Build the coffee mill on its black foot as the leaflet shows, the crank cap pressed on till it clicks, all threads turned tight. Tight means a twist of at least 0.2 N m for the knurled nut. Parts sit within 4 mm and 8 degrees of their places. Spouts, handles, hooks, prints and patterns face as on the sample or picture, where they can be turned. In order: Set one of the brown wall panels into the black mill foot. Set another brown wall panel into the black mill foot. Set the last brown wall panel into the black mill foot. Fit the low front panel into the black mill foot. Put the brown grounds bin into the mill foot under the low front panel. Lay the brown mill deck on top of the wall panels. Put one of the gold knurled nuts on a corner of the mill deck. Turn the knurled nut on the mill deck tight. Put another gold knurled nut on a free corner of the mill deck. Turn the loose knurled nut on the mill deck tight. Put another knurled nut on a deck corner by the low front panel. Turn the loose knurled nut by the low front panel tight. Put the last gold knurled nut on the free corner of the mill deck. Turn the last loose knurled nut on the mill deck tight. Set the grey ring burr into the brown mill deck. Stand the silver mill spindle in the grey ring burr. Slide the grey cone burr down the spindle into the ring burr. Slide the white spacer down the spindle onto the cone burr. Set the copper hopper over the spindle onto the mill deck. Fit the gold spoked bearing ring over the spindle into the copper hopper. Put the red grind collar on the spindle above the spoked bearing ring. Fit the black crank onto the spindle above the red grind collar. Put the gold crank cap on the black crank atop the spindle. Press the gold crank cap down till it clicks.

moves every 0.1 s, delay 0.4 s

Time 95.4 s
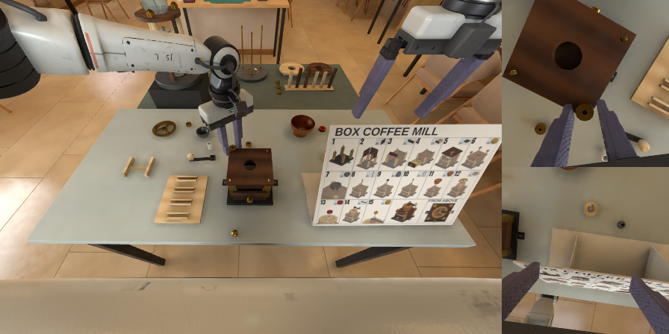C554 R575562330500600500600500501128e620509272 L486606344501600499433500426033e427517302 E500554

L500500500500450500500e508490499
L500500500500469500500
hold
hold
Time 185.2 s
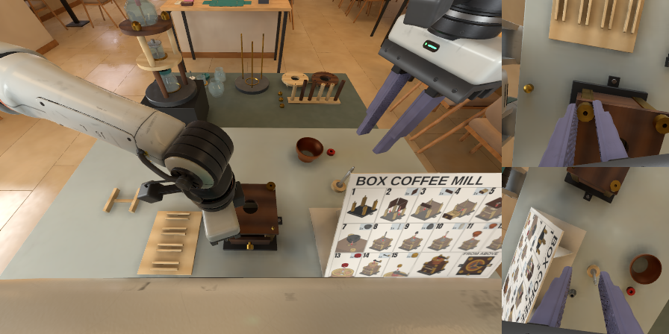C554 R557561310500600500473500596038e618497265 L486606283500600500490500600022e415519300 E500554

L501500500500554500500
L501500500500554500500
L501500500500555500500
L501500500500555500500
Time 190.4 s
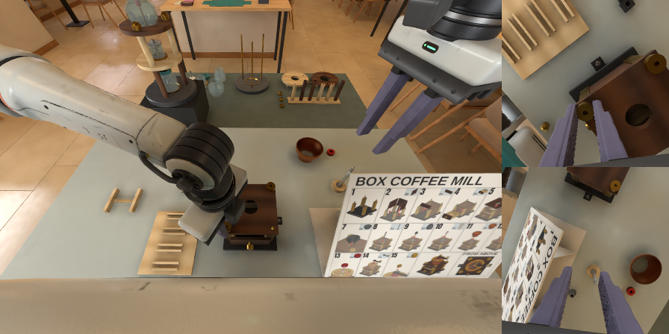C554 R557562310500600500473500596038e618497265 L486607283500600500564500577022e415521300 E500554

L501499501500552500500
L501499501500552500500e500499500
L501500500500548500500
L500500499500530500500
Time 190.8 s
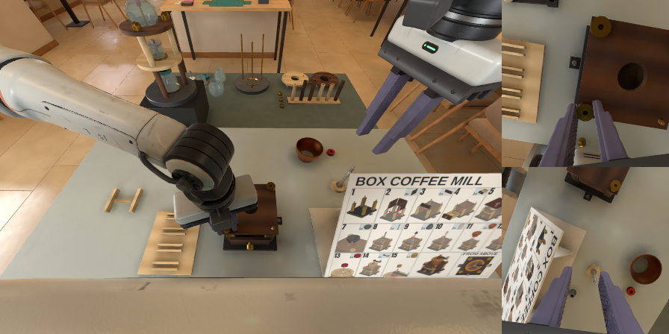C554 R557561310500600500473500596038e618497265 L486607283500600500599500511023e415521300 E500554

hold
L500500500500502500500
hold
hold
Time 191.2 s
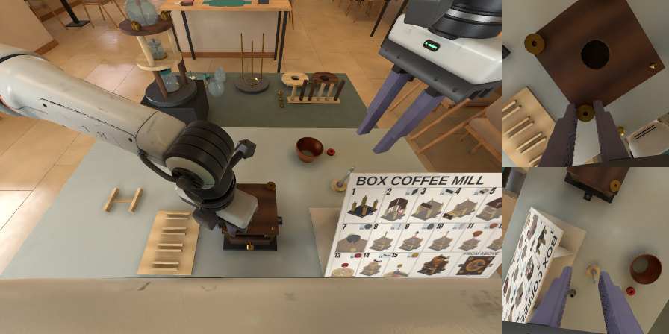C554 R557561310500600500473500596038e618496265 L486606283500600500582500443023e415521300 E500554

L501500500500501500515
hold
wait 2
L500500500
hold
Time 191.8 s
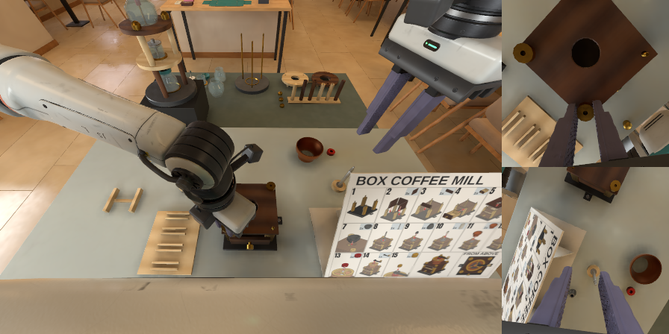C554 R557561310500600500473500596038e618496265 L486606283500600500580500440023e415521300 E500554

R502500500500499500503 L499498500
R514501502500491501500 L499488500
R529503504499482501500 L496479502500499500500
R540507505499475502500 L484477510500497500500
R544511505499472502500 L471479518500496500500
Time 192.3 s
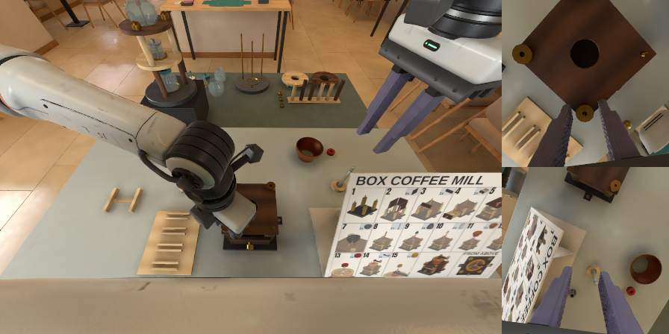C554 R557561310500600500473500596038e618497265 L486606283500600500580500440038e415521300 E500554

R544517505499472502500e517522483 L461487523499495500500e457495476
R542524505498473501500 L458493525499494500500
R540528505498474501500 L457496526500493500500
R540530505498475501500 L456496527500493501500
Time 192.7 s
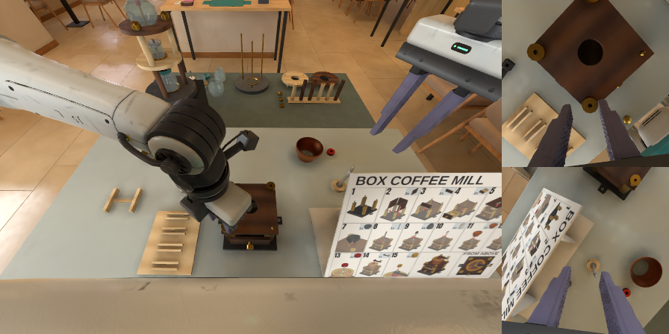C554 R571563312497600498446500584041e626507259 L481597286500600500582500442038e405517295 E500554

R540529504499475500500 L457496527500494501500
R540529504499475500500 L458496526501494501500
R540530505498475500500 L463497523501494501500
R540530505498475500500 L470497518500496501500e487501484
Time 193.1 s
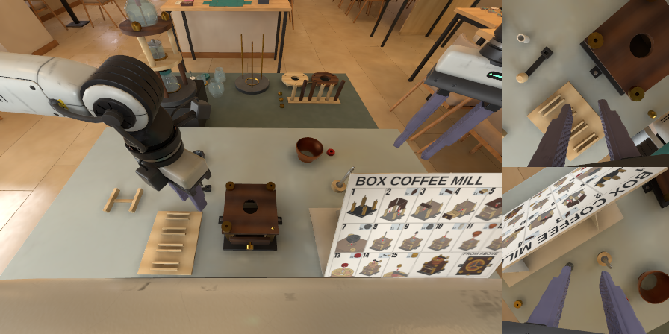C554 R590574314495600494417500555041e632516253 L462594297501600500587499450038e387519282 E500554

R541529505498475500500 L483498511500498501500e494499492
R541529505498475500500 Le499497498
R540529505498475499500 L500500500
R540529505499475499500
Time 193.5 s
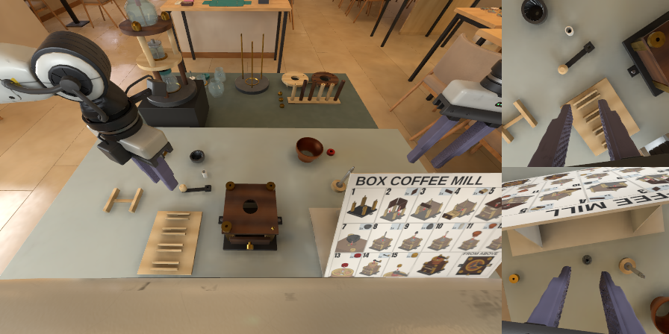C554 R608588316497599489402500520041e633522252 L445593308501600500591499458038e378521272 E500554

R540529504499474499500
R541529505498474499500
R541529506498475498500
R540529506499476498500
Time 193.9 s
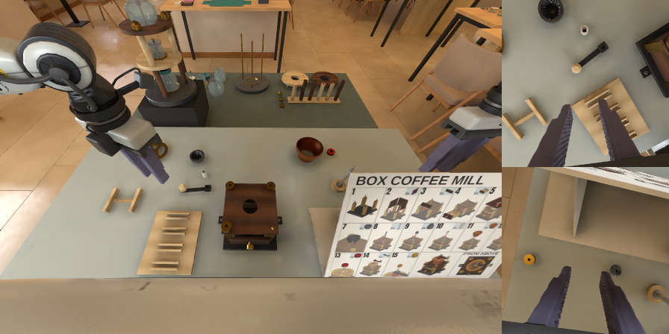C554 R626601318502599485402499482041e633525254 L442592310500600500591500459038e377520272 E500554

R535525505499478498500
R528520504499482499500
R516511503500490499500
hold
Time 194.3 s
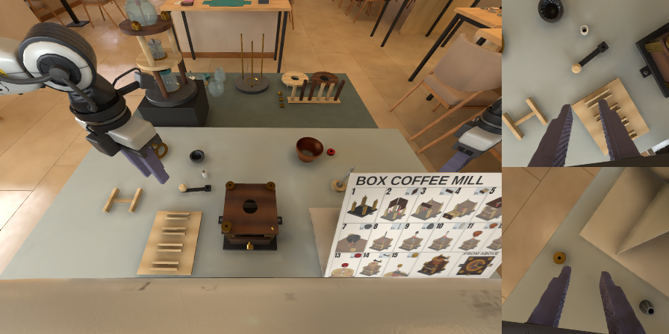C554 R644614320509598484415499447041e631528259 L442592310500600500591500459038e378520272 E500554

hold
hold
hold
hold
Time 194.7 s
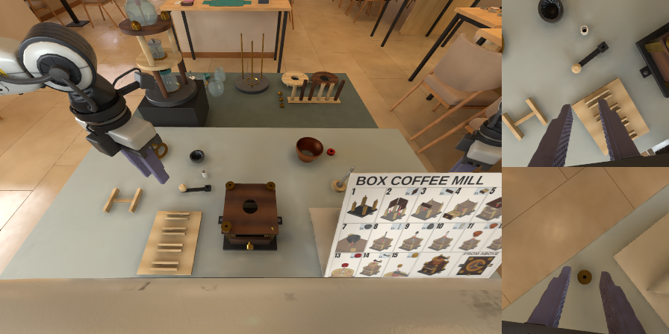C554 R654621321514598485429500430041e630530261 L442592310500600500591500459038e377520272 E500554

hold
R499500500
hold
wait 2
R500500500500499500500
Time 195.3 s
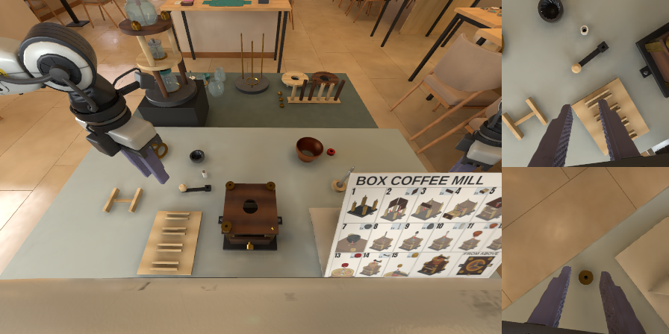C554 R654621321514598486429500430041e630530261 L442592310500600500591500459038e378520272 E500554

Re499496502
Re498492503
Re497490505
Re497491505
hold
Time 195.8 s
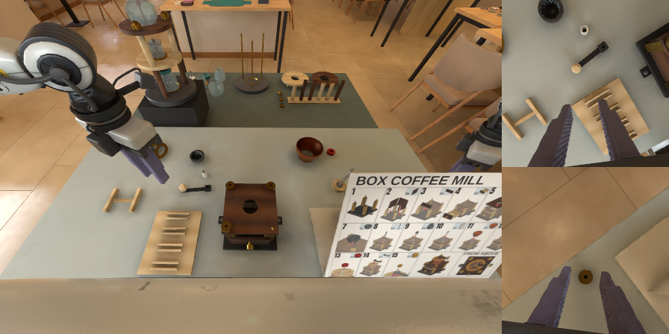C554 R654621321514598486429500429041e630530261 L442592310500600500591500459038e378520272 E500554

hold
hold
R499512499500501500500
R498523499
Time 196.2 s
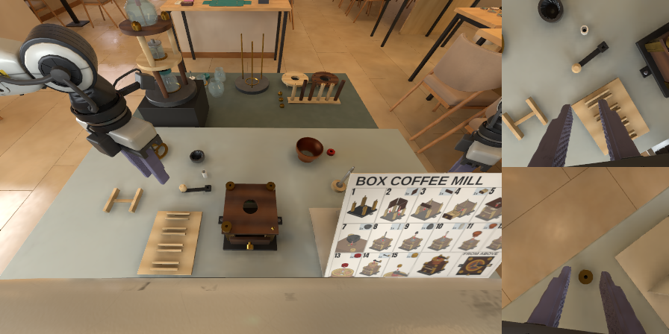C554 R654621321514598486429500429041e629527263 L442592310500600500591500459038e378520272 E500554

R498525500e498513506
R499520500e500514502
R500512499e500508500
Re500502500
